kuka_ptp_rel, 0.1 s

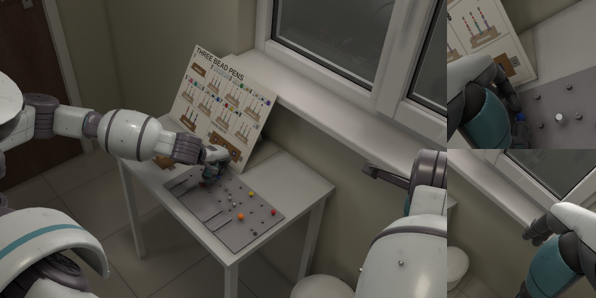R joints 63 103 -20 109 95 -65 16, 594 -582 1175, -1 0 -100, 100 0 -1, 119, tips 21 -14 152, 30 130 154, 6 130 155. L joints 89 33 -83 97 24 -72 78, 795 57 730, 6 1 -100, -99 -10 -6, 9, tips 24 -37 134, 26 -79 136, 9 -54 93. Torso joints 416. Base. Camera -16 -640 1823, 57 47 -67, 64 -77 0

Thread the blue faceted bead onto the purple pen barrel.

R: PTP_REL {A1 -0.04, A2 -0.04, A3 0.06, A4 -0.02, A5 -0.03, A6 -0.03, A7 0.01}
L: GRIP(5.3)
L: SET_thumb({thumb_x 0.0, thumb_y -3.0, thumb_z 0.0})
L: SET_index({index_x 0.6, index_y 3.1, index_z 0.1})
